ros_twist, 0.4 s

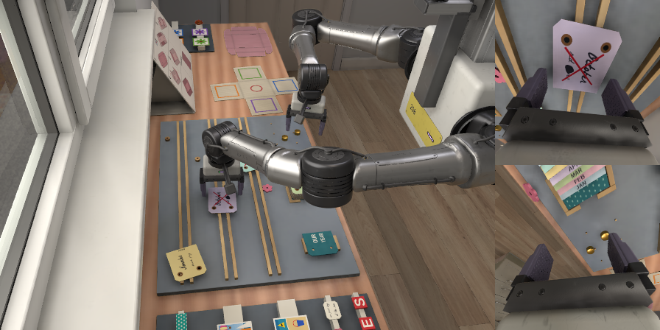R 358 -166 99, 0 0 -100, 97 -25 0, 88. L 617 33 44, 0 0 -100, 100 0 0, 88. Base. Camera 638 891 894, -8 -74 -66, -100 8 3

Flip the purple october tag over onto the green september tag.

right_twist: {linear: {x: 0.000, y: 0.000, z: 0.000}, angular: {x: 0.00, y: 0.00, z: 0.00}}
right_gripper: {position: 0.088}
left_twist: {linear: {x: 0.001, y: -0.004, z: -0.019}, angular: {x: 0.00, y: 0.00, z: 0.00}}
left_gripper: {position: 0.088}
cmd_vel: {linear: {x: 0.000, y: -0.001}, angular: {z: -0.001}}
